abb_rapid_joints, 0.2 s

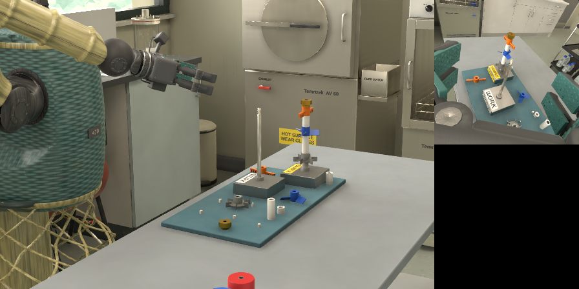R joints 169 48 21 141 144 -10 -17, 581 -85 313, 59 74 -31, 78 -63 -4, 112. Torso joints 495. Camera 1335 -1635 627, -41 87 -27, 91 42 -1
MoveAbsJ [169.0,47.6,21.3,141.1,143.5,-9.7,-16.9], vmax, fine, tool0;
g_MoveTo 112.0;
Set_torso [495.0];

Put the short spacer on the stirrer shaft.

MoveAbsJ [169.3,48.0,21.3,140.9,149.8,-8.6,-22.7], vmax, fine, tool0;
